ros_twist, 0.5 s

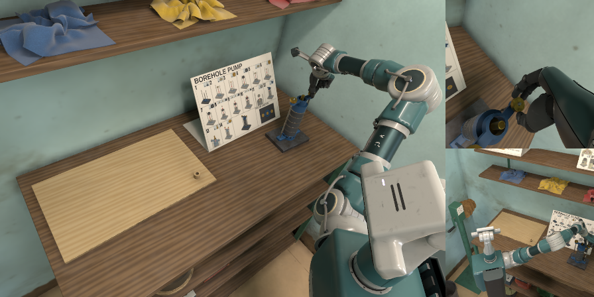R 93 -763 236, 0 0 -100, -41 -91 0, 20, tips 2 31 122, 26 62 124, 5 69 125, -9 40 58, -22 41 53. Base. Camera 340 260 886, 4 -69 -72, -98 -18 12

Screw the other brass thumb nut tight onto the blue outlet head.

twist: {linear: {x: -0.002, y: 0.000, z: 0.000}, angular: {x: 0.00, y: 0.00, z: 0.00}}
gripper: {position: 0.022}
thumb: {thumb_x: -0.002, thumb_y: -0.005, thumb_z: 0.000}
index: {index_x: -0.001, index_y: 0.003, index_z: -0.001}
middle: {middle_x: 0.000, middle_y: -0.003, middle_z: 0.000}
ring: {ring_x: 0.000, ring_y: 0.000, ring_z: 0.000}
little: {little_x: 0.000, little_y: 0.000, little_z: 0.000}
cmd_vel: {linear: {x: 0.000, y: 0.000}, angular: {z: -0.002}}
